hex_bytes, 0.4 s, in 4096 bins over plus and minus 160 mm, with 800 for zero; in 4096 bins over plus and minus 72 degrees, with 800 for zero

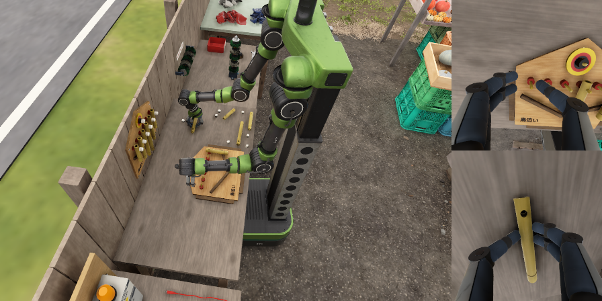R -153 1405 1291, -12 99 2, -98 -12 14, 17, tips 0 -18 144, 12 16 146, -12 17 146. L -123 1313 814, 0 100 0, 15 0 99, 29, tips 0 24 145, 12 -23 147, -12 -23 146. Base. Camera 2225, 3 79 61, 100 -4 0

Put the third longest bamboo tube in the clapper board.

8248176616A77F081BFCA80081D7FC8007F17FD8007E8801800800800800800800C34800800800800800800800800800800800800
